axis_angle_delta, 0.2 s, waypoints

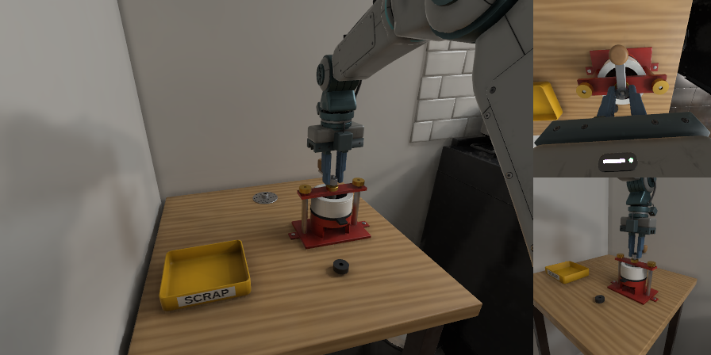R 655 -105 145, -1 0 -100, 3 -100 0, 21. Camera 123 159 407, 90 -18 -41, -22 -98 -4

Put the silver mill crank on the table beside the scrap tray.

position: 0.0 0.1 2.2; rotation: 0.06 -1.00 -0.03 0.2; gripper: 1.1
